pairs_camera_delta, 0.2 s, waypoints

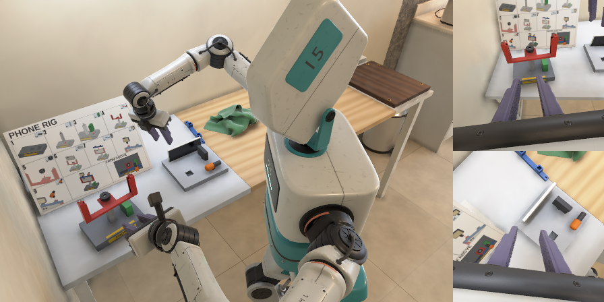R -229 -45 1276, 15 47 87, 92 26 -30, 45. L -241 187 925, -58 3 82, 72 -45 53, 33. Base. Camera 954, 0 -77 -64

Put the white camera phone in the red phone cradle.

R: position x=+34 y=-17 z=+54 rotation rx=+4.7 ry=+14.8 rz=+8.6 | L: position x=+0 y=+0 z=+0 rotation rx=+0.2 ry=+0.2 rz=-0.2 | base forward=+0 left=+0 turn_left=+0.0
